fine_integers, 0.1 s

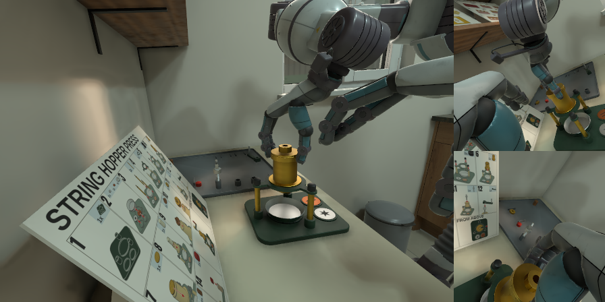R 596 -28 183, 1 1 -100, 61 -80 0, 60, tips 21 17 153, 34 98 155, 9 99 155. L 536 191 234, 26 -36 -90, -51 73 -44, 119, tips 21 14 152, 30 -130 154, 6 -130 154. Base. Camera 742 435 344, -1 -95 -30, -100 4 -7
59582,-2805,18284,-29680,-10026,-229,6035,2077,1732,15327,3367,9759,15463,909,9855,15474,53586,19105,23420,-8815,27928,-6521,11900,2137,1355,15193,2993,-12973,15355,582,-13026,15444,0,0,0

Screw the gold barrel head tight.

59500,-2776,18284,-30963,-5833,-69,4553,2249,3184,15193,3274,9025,15439,899,9088,15337,53583,19194,23385,-8814,27923,-6550,11900,2134,1349,15194,2996,-12957,15361,582,-13008,15449,12,7,2
